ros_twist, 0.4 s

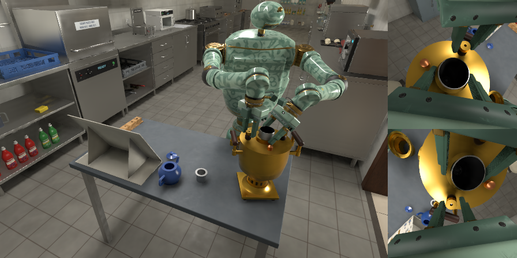R 617 -100 310, 0 0 -100, 77 64 0, 34. L 610 -27 292, 17 -61 -77, -96 -27 0, 74. Base. Camera 1390 -265 788, -85 -6 -52, -7 100 0

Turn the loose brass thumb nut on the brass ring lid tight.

right_twist: {linear: {x: 0.001, y: 0.001, z: -0.001}, angular: {x: -0.01, y: 0.01, z: 2.12}}
right_gripper: {position: 0.034}
left_twist: {linear: {x: 0.000, y: 0.000, z: 0.000}, angular: {x: 0.00, y: 0.00, z: 0.00}}
left_gripper: {position: 0.064}
cmd_vel: {linear: {x: 0.000, y: 0.000}, angular: {z: 0.000}}
